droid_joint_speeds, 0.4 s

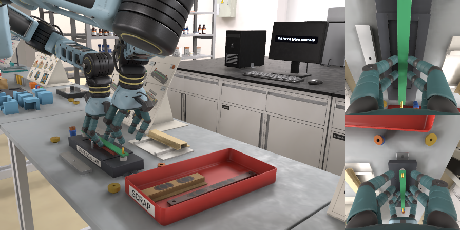R joints 63 59 -90 125 -111 68 68, 353 -146 959, 0 21 -98, -100 1 0, 32, tips 19 -24 131, 19 24 131, -19 24 131, -19 -24 131. L joints 61 18 -96 100 -120 81 86, 353 -3 902, 0 0 -100, 100 0 0, 15, tips 18 16 130, 19 -15 130, -19 -15 131, -19 16 131. Torso joints 831. Base. Camera -53 -843 1232, 60 75 -27, 78 -62 0

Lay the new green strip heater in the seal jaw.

[0.00, 0.00, 0.00, 0.00, 0.00, 0.00, 0.00, 0.72, 0.000, 0.000, 0.000, 0.000, 0.000, 0.000, 0.000, 0.000, 0.000, 0.000, 0.000, 0.000, -0.02, 0.00, -0.01, -0.02, -0.02, -0.02, -0.01, 1.00, 0.000, 0.000, 0.000, 0.000, 0.000, 0.000, 0.000, 0.000, 0.000, 0.000, 0.000, 0.000, 0.000, 0.000, 0.000, 0.000]
